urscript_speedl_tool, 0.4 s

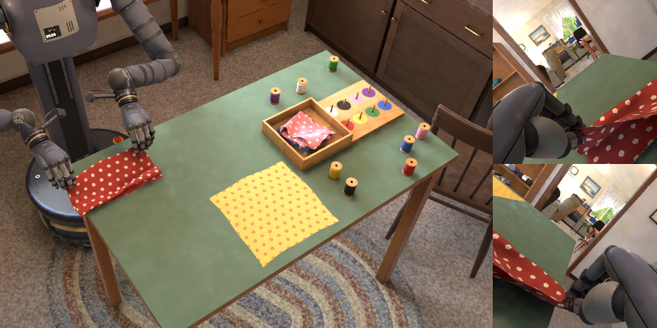R -448 1251 1007, 35 86 -36, 60 -51 -62, 0, tips 12 42 124, 17 51 126, 4 51 125, -13 47 122, -28 49 109. L -273 1237 1129, 19 87 -45, -41 49 77, 0, tips 15 -44 124, 22 -52 126, 4 -48 126, -13 -47 122, -28 -49 109. Base. Camera 1310, 3 75 66, 100 -4 0

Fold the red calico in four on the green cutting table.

speedl(in_tool([0.000, 0.031, -0.008, 0.03, -0.01, -0.01]), a=5) # right
rq_move(255) # right
set_thumb([0.000, 0.000, 0.000]) # right
set_index([0.000, 0.000, 0.000]) # right
set_middle([0.000, 0.000, 0.000]) # right
set_ring([0.000, 0.000, 0.000]) # right
set_little([0.000, 0.000, 0.000]) # right
speedl(in_tool([0.000, -0.070, -0.041, -0.06, 0.09, 0.01]), a=5) # left
rq_move(255) # left
set_thumb([0.000, 0.000, 0.000]) # left
set_index([0.000, 0.000, 0.000]) # left
set_middle([0.000, 0.000, 0.000]) # left
set_ring([0.000, 0.000, 0.000]) # left
set_little([0.000, 0.000, 0.000]) # left
set_base([0.000, 0.000, 0.000])
